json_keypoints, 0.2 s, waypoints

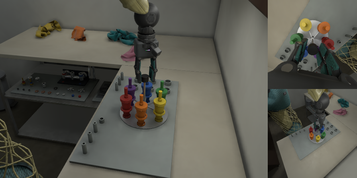R 766 -327 195, 0 -1 -100, -97 24 0, 40. Camera 393 -1030 627, 36 77 -53, 91 -42 0
{"arm": {"points": [766.1, -325.7, 315.3, 795.1, -334.0, 195.3, 736.6, -319.7, 195.3]}}

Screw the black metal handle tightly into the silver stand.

{"arm": {"points": [766.6, -326.7, 314.9, 795.6, -321.2, 194.8, 736.5, -332.9, 195.1]}}
